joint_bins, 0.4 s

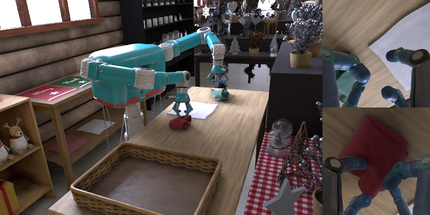R joints 91 3 -85 83 79 -93 4, 363 61 856, 17 -24 -96, -8 96 -25, 52, tips 0 -27 121, 19 0 91, 0 38 123, -19 0 91. L joints 78 95 -78 122 -81 78 -23, 370 394 952, 0 0 -100, 40 -92 0, 37, tips 0 27 120, 19 0 91, 0 -23 123, -19 0 91. Torso joints 418. Base. Camera 1272 -970 1445, -67 65 -36, 71 70 -7

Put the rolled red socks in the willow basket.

125 134 141 131 135 135 123 104 128 128 128 128 128 128 128 128 128 128 128 128 128 128 128 128 128 128 128 75 128 128 128 128 128 128 128 128 128 128 128 128 128 128 128 128
